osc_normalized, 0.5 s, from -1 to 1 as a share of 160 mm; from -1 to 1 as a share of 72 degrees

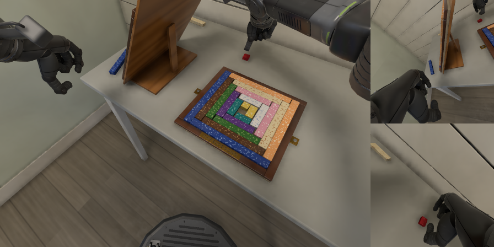R 757 -155 855, 0 0 -100, 91 -42 0, 20, tips 16 23 106, 17 71 108, 6 43 75, -10 40 66, -21 39 59. L 434 300 955, 0 0 -100, -100 1 0, 21, tips 17 -22 106, 17 -72 108, 6 -43 74, -10 -41 66, -21 -39 60. Base. Head 6 47. Camera 158 10 1240, 54 7 -84, 10 -99 -2

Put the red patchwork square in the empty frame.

[-0.003, -0.001, -0.130, 0.000, 0.000, 0.000, 0.60, 0.000, 0.000, 0.000, 0.000, 0.000, 0.000, 0.000, 0.000, 0.000, 0.000, 0.000, 0.000, 0.000, 0.000, 0.000, 0.000, 0.000, 0.000, 0.000, 0.000, 0.000, 0.56, 0.000, 0.000, 0.000, 0.000, 0.000, 0.000, 0.000, 0.000, 0.000, 0.000, 0.000, 0.000, 0.000, 0.000, 0.000, 0.000, 0.000, 0.000, 0.000, 0.000]
